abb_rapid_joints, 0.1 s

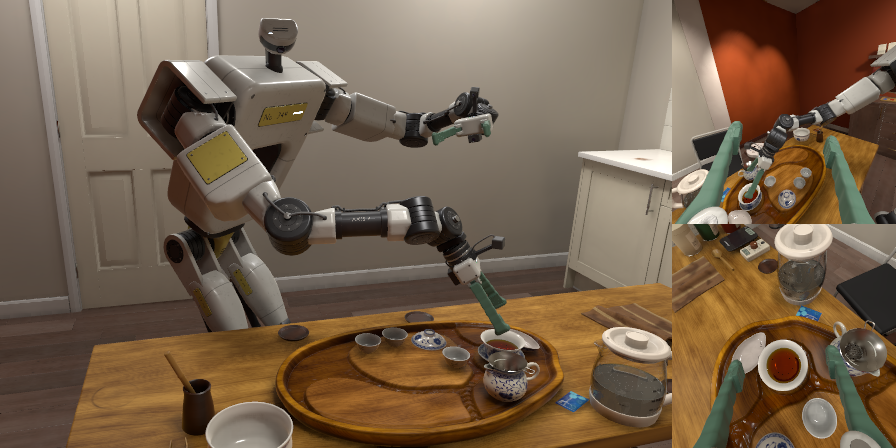R joints 79 10 -46 63 -44 -52 -109, 804 -87 147, 58 16 -80, 27 -96 1, 124. L joints 86 51 -43 96 -46 43 -131, 603 159 516, 4 -100 -7, -97 -2 -25, 124. Torso joints 468. Camera 1026 -1272 711, -46 84 -30, 87 49 2
T_ROB_R: MoveAbsJ [79.2,10.1,-46.2,63.2,-44.3,-52.1,-108.9], vmax, fine, tool0;
T_ROB_R: g_MoveTo 124.0;
T_ROB_L: MoveAbsJ [86.5,50.9,-42.5,95.7,-46.4,42.9,-130.6], vmax, fine, tool0;
T_ROB_L: g_MoveTo 124.0;
Set_torso [468.2];

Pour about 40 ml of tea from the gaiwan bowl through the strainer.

T_ROB_R: MoveAbsJ [78.7,10.0,-46.7,63.7,-43.5,-51.8,-108.9], vmax, fine, tool0;
T_ROB_L: MoveAbsJ [86.4,50.9,-42.5,95.8,-46.4,42.9,-130.6], vmax, fine, tool0;
